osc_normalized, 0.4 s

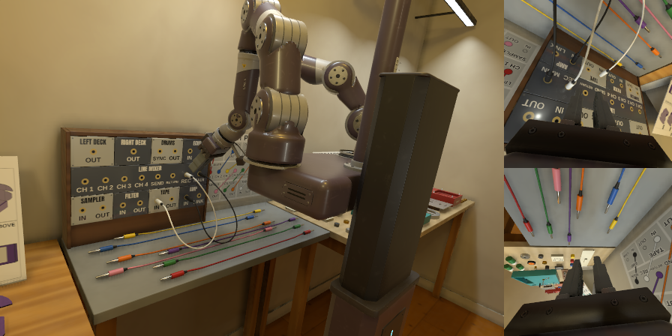R 373 -168 166, 22 -60 -77, 94 34 0, 22. L 412 168 248, 59 25 -77, -40 92 0, 22. Base. Camera -372 647 456, 72 -66 -21, -65 -75 12

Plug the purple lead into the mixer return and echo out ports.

[-0.092, -0.385, -0.224, -0.007, -0.009, -0.416, 0.52, 0.014, -0.034, 0.003, -0.001, 0.006, 0.014, 0.52, 0.000, 0.000, 0.000]
